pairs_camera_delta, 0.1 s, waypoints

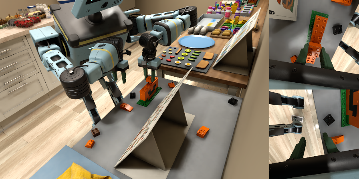R -82 -54 1017, 8 81 58, 84 25 -48, 48. L 81 -60 988, 7 81 59, -85 -26 46, 31. Base. Camera 652, -8 -81 -58

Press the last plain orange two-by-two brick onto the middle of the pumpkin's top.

R: position x=+1 y=+1 z=+0 rotation rx=+0.0 ry=-0.1 rz=+0.0 | L: position x=-1 y=+6 z=+4 rotation rx=+0.0 ry=+0.2 rz=+0.6 grip=-31 | base forward=+0 left=+0 turn_left=+0.0
